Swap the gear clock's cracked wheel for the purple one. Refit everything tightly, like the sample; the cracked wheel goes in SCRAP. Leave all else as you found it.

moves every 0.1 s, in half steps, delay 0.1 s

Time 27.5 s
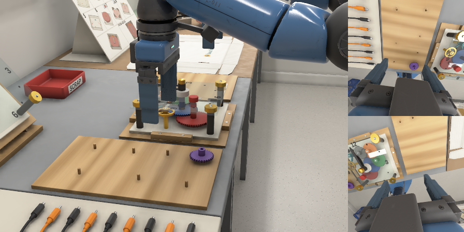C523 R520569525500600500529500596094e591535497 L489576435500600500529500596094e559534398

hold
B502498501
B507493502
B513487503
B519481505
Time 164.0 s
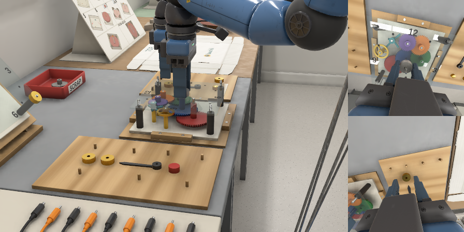C523 R491597548500600500523500597042e568535527 L500590492500600500523500597034e554536434

hold
hold
L500496500
L500478500
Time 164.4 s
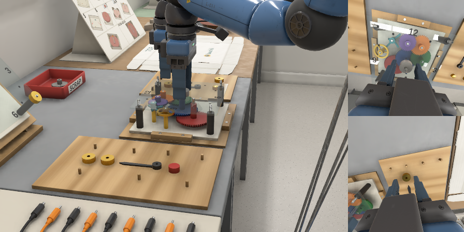C523 R491597548500600500523500597042e568535527 L500590492500600500522500597050e554536434

L498456497500500500492
L479444477
L456446454
L437466435
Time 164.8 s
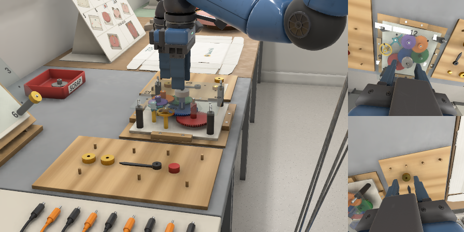C523 R491598548500600500523500597042e568535527 L497581489500600500523500597044e552536433

L427488425
L424498420
L424500420
L425500422
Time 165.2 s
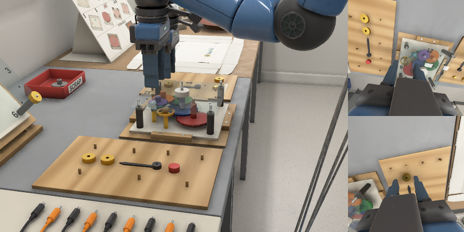C523 R491598548500600500523500597042e568535527 L481578472501600501522499597042e546535430

L425500422
L426500421
L426502421
L429516424
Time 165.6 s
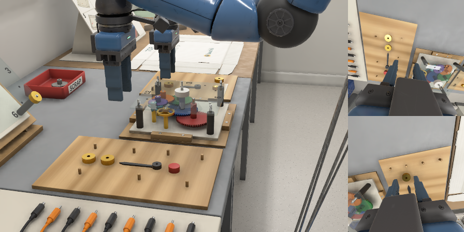C523 R491597548500600500523500597042e568535527 L465578455501600501523499597042e537532426

L436536433
L458562458
L481580481
L495570496
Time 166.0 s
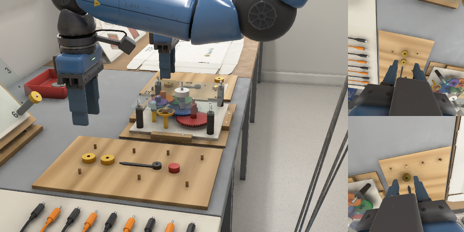C523 R491598548500600500523500597042e568535527 L453588443501600500522499597042e530529424

L501546502
L502524503
hold
L500500500
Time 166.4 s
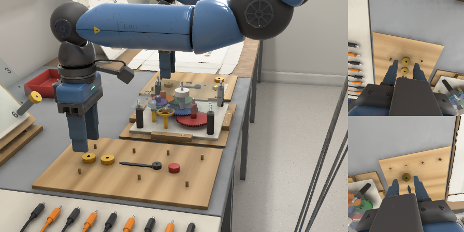C523 R491598548500600500523500597042e568535527 L453597443500600500522500597042e530529424

hold
hold
hold
R503516501 L503516501
R503532501 L503534501
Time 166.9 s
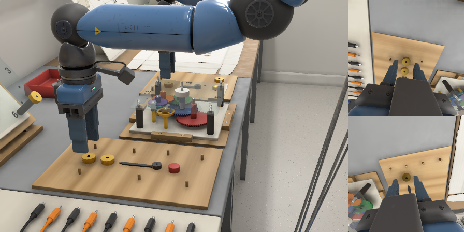C523 R491598548500600500523500597042e568535527 L453598443500600500522500597042e530529424

R503536501 L503538501
R500530500 L500530500
R500518500 L500518500
hold
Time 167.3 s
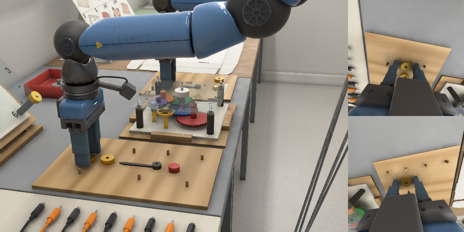C523 R491605548500600500523500597042e567535527 L453606443500600500522500597042e529528424

R502500499
R502500499500500500460 L502498499500500500460
R502500499500500500460 L502500499500500500460
R500498500500500500460 L502500499500500500460
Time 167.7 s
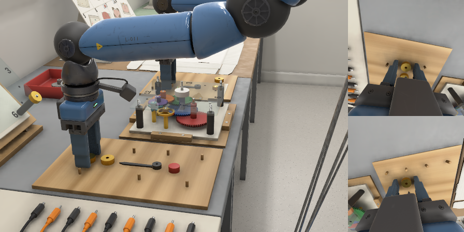C523 R491605548500600500523500597042e567535527 L453605443500600500522500597042e529528424

hold
L500498500500500500466
R500500500500500500472
hold
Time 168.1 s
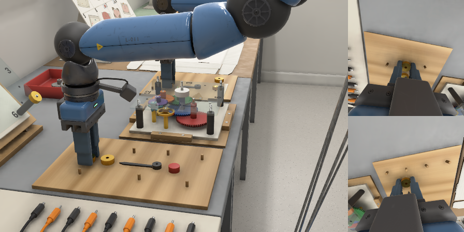C523 R491605548500600500523500597024e567535527 L453605443500600500522500597023e529529424

hold
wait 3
R500476500 L500476500
R500450500500498500500 L501448502
R500424496500486500500 L507420503500494500500
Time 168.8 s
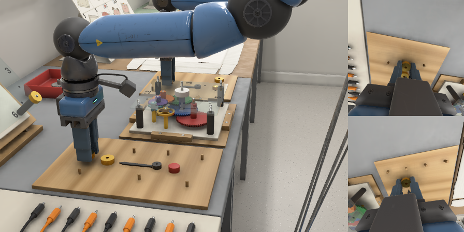C523 R491600548500600500522500598024e568535527 L453600443500600500522500597023e530529424

R500410488500468500500 L518406506500482500500
R498424478500440500500 L545422517500452500500
R496452470499414498500 L571450529499422498500
R494474466499404498500 L587478536499406498500
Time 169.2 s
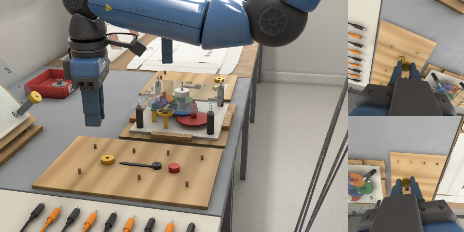C523 R491585544500600500479500598024e568535526 L462584446499600500488500599023e539533424

R493486465500402500500 L591494539499400498500
R493494465500402500500 L593500538502398499500
R494498466500402500500 L593502538502398499500
R494498466498404501500 L591502539502400499500
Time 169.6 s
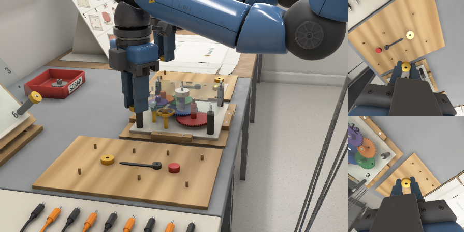C523 R489583536500600500418500558024e567535524 L482583455500600500423500564023e554538422

R494500466498404501500 L588500538500402500500
R495500468500406500500 L589500535500402500500
R495500468500406500500 L586502534502402499500
R494498466500404500500 L583502534502406499500
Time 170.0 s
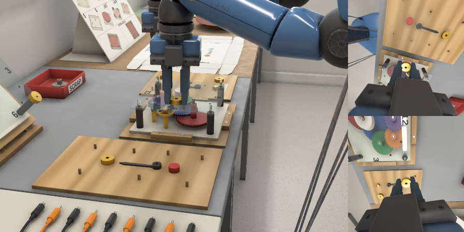C523 R488583529500600500401500489024e566535522 L501583463499600500400499494023e566540418

R493498465500402500500 L579502534502412499500
R494500466498402501500 L559508525502432499500
R494500466498402501500 L536514513501460497500
R495502468500406500500 L516510507499480498500
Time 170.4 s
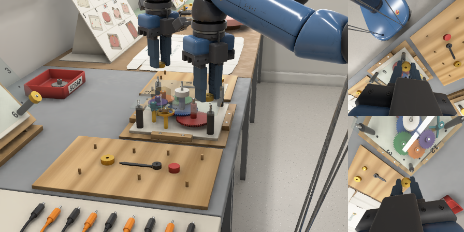C523 R487583523500600500428500431024e566535520 L514584468500600500414500449023e571540415

R494502471500414500500
R496506477500436500500 L500500500
R497512488500462500500
R500510496498482501500
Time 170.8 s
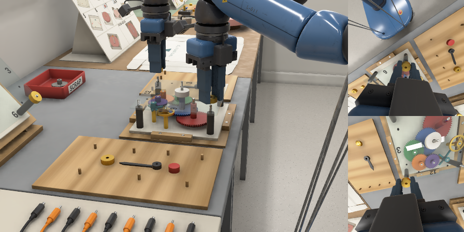C523 R485585517500600500478500403024e565535518 L515585468500600499417500444023e572540414

hold
R502500499500500500500
L500500500
R500498500
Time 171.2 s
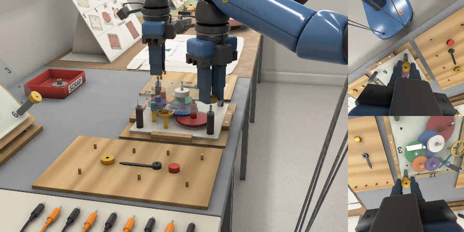C523 R485585516500600500480500402024e565535518 L515585468500600499417500444023e572540414

hold
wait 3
R500502500 L501502502
R500506500 L499506503
R500508500 L499508503
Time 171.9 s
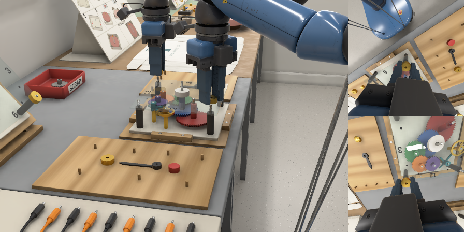C523 R485586517500600500480500402024e565535518 L515586468500600499417500444023e572540414

R500510500 L500508500
R500510500 L500508500
R500508500 L500508500
L502506499
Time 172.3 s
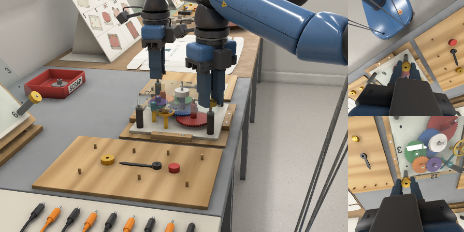C523 R485588517500600500480500402024e565535518 L515588469500600499417500444023e572540414

L502502499
hold
hold
R500504500 L500502500
R500506500 L500506500
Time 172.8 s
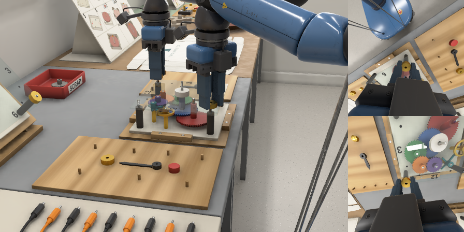C523 R485588517500600500480500402024e565535518 L515588469500600499417500444023e572540414

R500508500 L500508500
R502506499500508500500 L500506500503508501500
R500502500500546500500 L500504500503546501500
R500504500500586500500 L500502500500588500500
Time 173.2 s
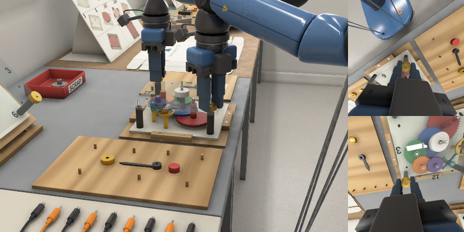C523 R485589517500600500473500404024e565535518 L515590469500600500413500450023e573540414

R500504500500606500500 L500502500500606500500
R500502500500610500500 L500502500500610500500
R500502500500610500500 L500502500500610500500
R500504500500610500500 L500502500500610500500
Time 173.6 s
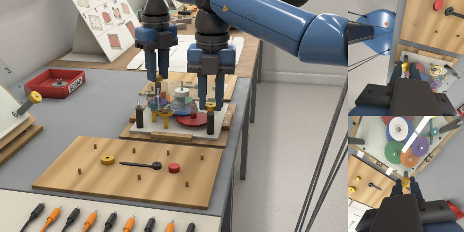C523 R485589517500600500408500460024e565535518 L515590469500600500407500537023e572540414

R500504500500612500500 L500502500500610500500
R500504500500612500500 L500502500500610500500
R500502500500610500500 L500502500500610500500
R500502500500610500500 L500502500500612500500
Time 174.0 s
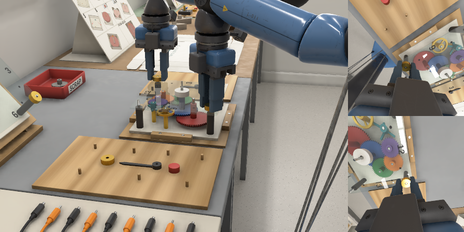C523 R485590517500600500405500532024e565535518 L515590469500600500455500589023e572540414

R500502500500610500500 L500502500500610500500
R500502500500610500500 L500502500500610500500
R500502500500610500500 L498502501500610500500
R500504500500610500500 L498502501500610500500
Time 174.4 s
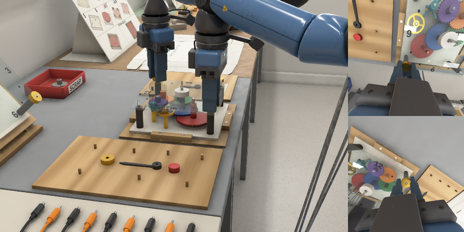C523 R485590517500600500460500592024e565535518 L515590469500600500536500593023e572540414

R500502500500610500500 L498502501501610502500
R500502500500610500500 L498502501500610500500
R500502500500610500500 L498502501500610500500
R500502500500610500500 L500502500500610500500
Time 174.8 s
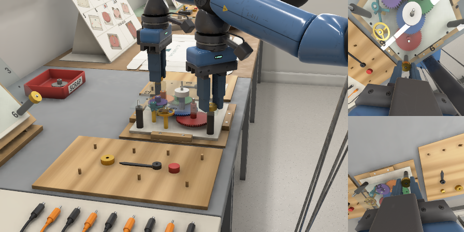C523 R485590517500600500550500586023e565535518 L515590468500600500597500526023e572540414

R500502500500610500500 L500502500500612500500
R500502500500610500500 L500502500500612500500
R500502500500610500500 L500502500500610500500
R500502500500610500500 L500502500500610500500
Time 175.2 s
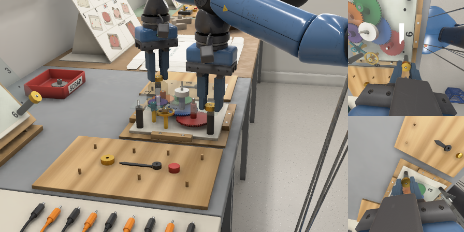C523 R485590517500600500595500531023e565535518 L515590469500600500589500454023e572540414

R500502500500610500500 L500502500500610500500
R500502500500610500500 L500502500500610500500
R500502500500610500500 L500502500500610500500
R500502500500610500500 L500502500500610500500
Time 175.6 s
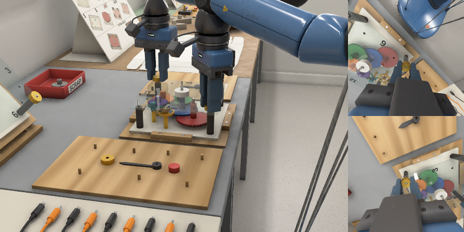C523 R485590517500600500581500441023e565535518 L515590469500600500516500401023e573540414

R500502500500608500500 L500502500500610500500
R500502500500602500511 L500502500500602500511
R500502500500564500500 L500502500500564500500
R500502500502522499500
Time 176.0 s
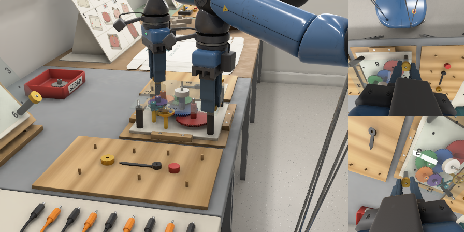C523 R485590517500600500526500403025e565535518 L515590469500600500450500413023e573540414

hold
R500500500 L500502500500500500500
hold
R500500500498492501500 L500498500500492500500
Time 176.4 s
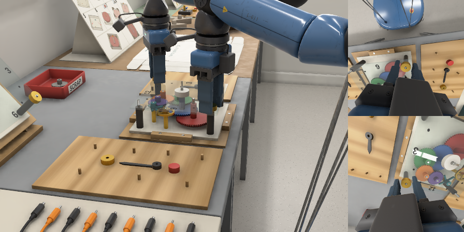C523 R485590517501600500524500403034e565535518 L515590469500600500448500414034e573540414

R500498500498454501500 L500498500500454500500
R500498500500412500500 L500500500500412500500
R500500500500394500500 L500500500500394500500
R500500500500392500500 L500500500500390500500
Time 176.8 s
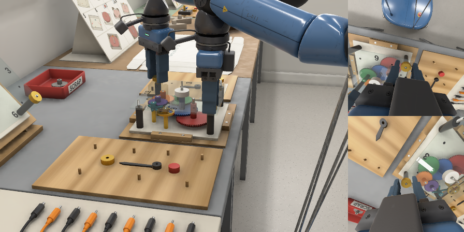C523 R485590517500600500564500423034e565535518 L515590469500600500491500400034e573540414

R500500500500390500500 L500498500500390500500
R502500499500390500500 L502498499500390500500
R502498499500390500500 L503500501500390500500
R500498500500390500500 L501500502500390500500
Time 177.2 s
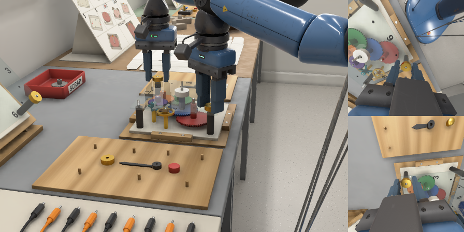C523 R485590517500600500600500506034e565535518 L515590469500600500575500434034e573540414

R500500500500390500500 L500500500500392500500
R500500500500390500500 L499500498500390500500
R500500500500392500500 L500500500500390500500
R500498500500392500500 L500498500500390500500
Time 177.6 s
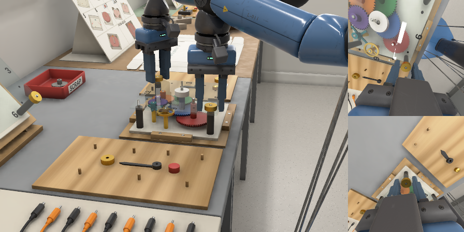C523 R485590517500600500563500578034e565535518 L515590469500600500599500511034e573540414

R500498500500390500500 L500498500500390500500
R500500500500390500500 L500498500500390500500
R500500500500390500500 L500500500500392500500
R501500502500390500500 L500500500502392499500
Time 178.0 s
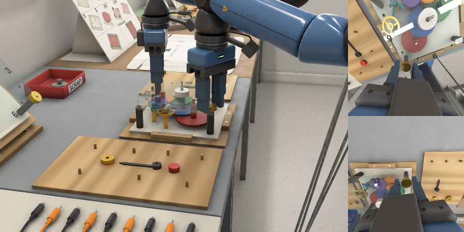C523 R485590517500600500484500599034e565535518 L515590469500600500559500581034e572540414

R500498500500390500500 L502500499502390499500
R502498499502390499500 L502500499500390500500
R502498499502390499500 L500498500500390500500
R500500500500392500500 L500498500500390500500
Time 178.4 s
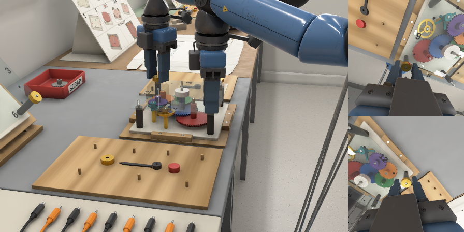C523 R485590517500600500416500555034e565535518 L515590469500600500480500598034e573540414

R500500500500392500500 L500500500500390500500
R500500500500390500500 L501500502500390500500
R500500500500390500500 L500498500500390500500
R500500500500390500500 L500498500500392500500
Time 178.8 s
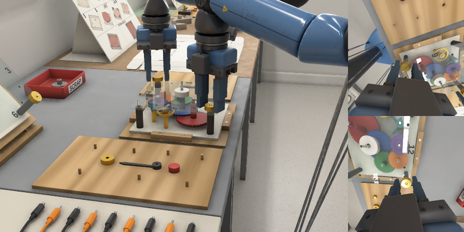C523 R485590517500600500401500485034e565535518 L515590469500600500419500559034e572540414

R500498500500390500500 L500500500500392500500
R500498500500390500500 L502500499500390500500
R500498500500390500500 L502500499500390500500
R500500500500398500500 L500500500500398500500
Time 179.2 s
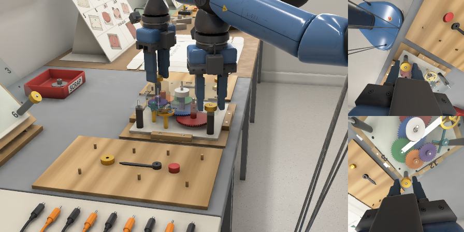C523 R485590517500600500454500411034e565535518 L515590469500600500405500470034e572540414

R500500500500438500500 L500500500500436500500
R500500500500478500500
hold
R502498499500500500466 L500498500500500500466
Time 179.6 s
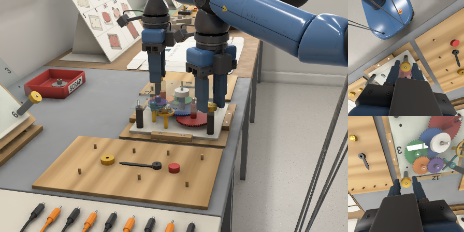C523 R485590517500600500481500402034e565535518 L515590469500600500417500445034e572540414

hold
R500500500
hold
hold
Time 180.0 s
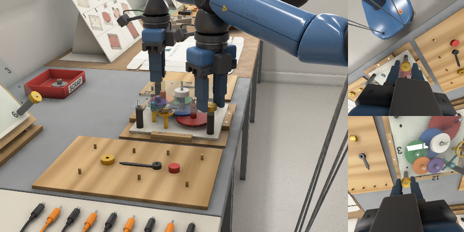C523 R485590517500600500480500402025e565535518 L515589469500600500417500445026e572540414

hold
hold
hold
R500500500500546500500 L500500500500546500500
R500500500500594500500 L500500500500592500500
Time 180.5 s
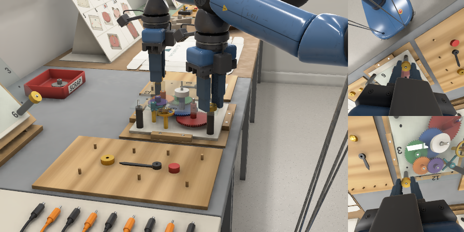C523 R485590517500600500467500406025e565535518 L515589469500600500410500457025e572540414

R500500500500608500500 L500500500500608500500
R500500500500608500500 L500500500500610500500
R500500500500610500500 L500500500500610500500
R500500500500610500500 L500500500500610500500
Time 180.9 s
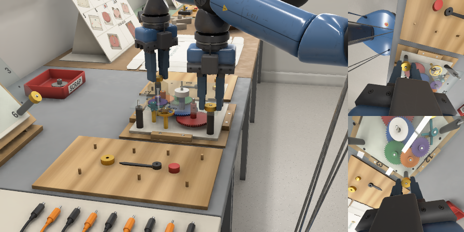C523 R485590517500600500413500451025e565535518 L515590469500600500404500527025e572540414

R501500502500610500500 L500500500500610500500
R501500502500610500500 L500500500500610500500
R500500500500610500500 L500500500500610500500
R500500500500610500500 L500500500500610500500
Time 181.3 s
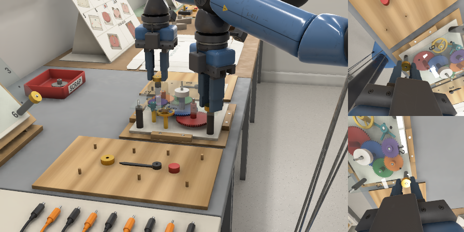C523 R485590517500600500409500542025e565535518 L515590469500600500465500594025e572540414

R500500500500610500500 L500500500500610500500
R500500500500610500500 L500500500500610500500
R500500500500610500500 L500500500500610500500
R500500500500610500500 L500500500500610500500
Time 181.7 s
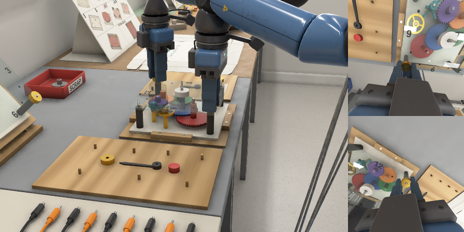C523 R485590517500600500470500595025e565535518 L515590469500600500546500589025e573540414

R500500500500610500500 L500500500500608500500
R502500499500610500500 L500500500500608500500
R502500499500610500500 L500500500500610500500
R502500499500610500500 L500500500500610500500
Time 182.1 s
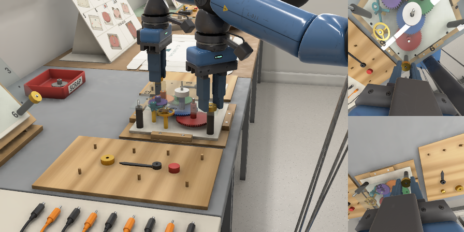C523 R485590517500600500541500591025e565535518 L515590469500600500593500536025e573540414

R502500499500610500500 L500500500500610500500
R502500499500608500500 L500500500500610500500
R502500499500610500500 L500500500500610500500
R502500499500610500500 L500500500500610500500
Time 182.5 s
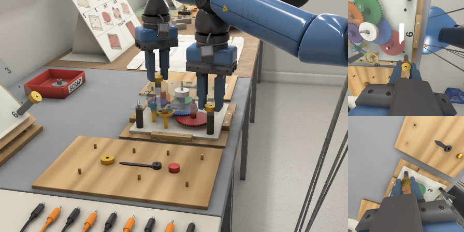C523 R485590517500600500595500531025e565535518 L515590469500600500589500455025e573540414

R500500500500610500500 L500500500500610500500
R500500500500610500500 L500500500500610500500
R500500500500610500500 L500500500500610500500
R500500500500610500500 L500500500500610500500
